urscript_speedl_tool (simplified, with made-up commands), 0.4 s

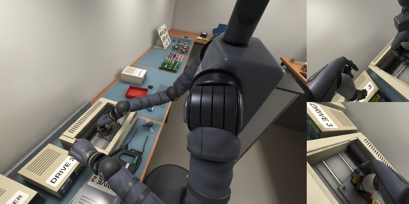R -215 704 540, 0 100 0, -100 0 1, 0, tips 0 37 125, 28 60 125, 7 45 70, -10 42 61, -22 41 56. L -255 584 339, -51 82 25, 64 56 -52, 40, tips 15 -9 124, 15 -84 126, 6 -44 74, -10 -40 66, -22 -39 60. Base. Camera 764, 6 63 77, 100 -10 0

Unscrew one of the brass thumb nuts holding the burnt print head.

right: speedl(in_tool([0.000, 0.000, 0.000, 0.00, 0.00, 0.00]), a=5)
right: rq_move(223)
right: set_thumb([0.040, -0.015, -0.001])
right: set_index([-0.035, 0.014, 0.000])
right: set_middle([0.000, 0.000, 0.000])
right: set_ring([0.000, 0.000, 0.000])
right: set_little([0.000, 0.000, 0.000])
left: speedl(in_tool([0.000, 0.000, 0.000, 0.00, 0.00, 0.00]), a=5)
left: rq_move(151)
left: set_thumb([0.000, 0.000, 0.000])
left: set_index([0.000, 0.000, 0.000])
left: set_middle([0.000, 0.000, 0.000])
left: set_ring([0.000, 0.000, 0.000])
left: set_little([0.000, 0.000, 0.000])
set_base([0.000, 0.000, 0.000])
